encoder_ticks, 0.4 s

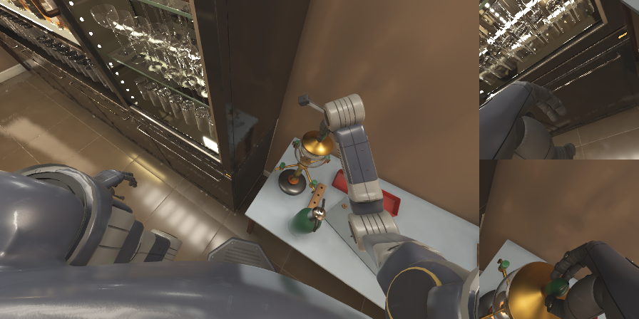R joints 25 38 -46 99 0 -100 47, 541 -192 438, 0 0 -100, 89 -45 0, 21, tips 16 29 124, 23 65 125, 5 65 125, -10 43 56, -22 42 51. L joints 90 7 -8 103 40 -107 -79, 233 461 325, 0 0 -100, -98 20 0, 41, tips 15 -19 124, 24 -75 126, 6 -74 126, -10 -40 66, -21 -39 59. Torso joints 832. Base. Head 12 60. Camera 98 15 936, 49 10 -86, 21 -98 0
2327,2481,1528,3170,2044,910,2585,21,16,29,124,23,65,125,5,65,125,-10,43,56,-22,42,51,3067,2127,1952,3219,2508,832,1147,41,15,-19,124,24,-75,126,6,-74,126,-10,-40,66,-21,-39,59,832,0,0,2048,2183,2728

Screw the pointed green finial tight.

2328,2480,1528,3170,2044,911,2586,37,15,21,124,23,74,125,6,73,125,-10,40,62,-22,40,55,3067,2127,1952,3219,2508,831,1147,41,15,-19,124,23,-75,126,6,-74,126,-10,-41,66,-21,-39,59,832,0,0,2048,2185,2727
